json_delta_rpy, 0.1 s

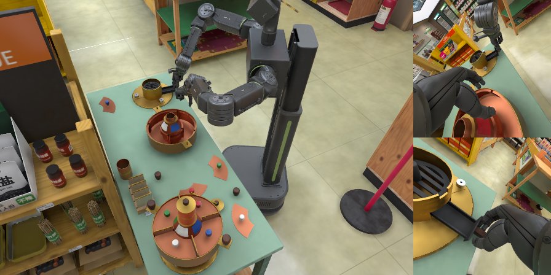R 510 -171 36, 4 24 -97, 41 -89 -20, 22, tips 13 22 104, 20 56 105, 5 57 105, -8 34 55, -18 32 50. L 416 121 173, 0 0 -100, -70 72 0, 51, tips 12 -7 104, 20 -71 105, 5 -71 105, -8 -33 56, -18 -33 50. Base. Camera 246 1269 1170, 4 -68 -74, -100 -7 1

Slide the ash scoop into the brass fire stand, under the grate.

{"right": {"grip": 0.17, "thumb": {"thumb_x": 0.0, "thumb_y": 2.0, "thumb_z": 0.0}, "index": {"index_x": 0.0, "index_y": -1.0, "index_z": 0.0}, "middle": {"middle_x": 0.0, "middle_y": -1.0, "middle_z": 0.0}}, "left": {"grip": 0.62}}
